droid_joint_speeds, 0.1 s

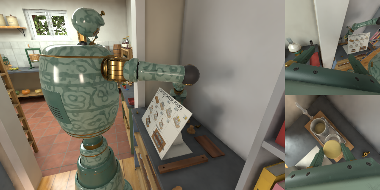R joints 88 63 -106 93 92 -55 -148, 529 -367 145, 36 11 -93, 32 -95 1, 54. L joints 56 70 -18 103 -84 87 -65, 464 301 501, 40 -80 -45, -91 -40 -10, 110. Torso joints 397. Base. Camera -392 -657 593, 77 51 -38, 55 -83 -1

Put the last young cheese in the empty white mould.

[-0.05, -0.17, 0.05, -0.26, 0.10, 0.05, -0.13, 0.53, 0.01, -0.01, -0.01, -0.01, -0.01, 0.01, -0.01, 0.00, 0.000, 0.000, 0.000, 0.00]
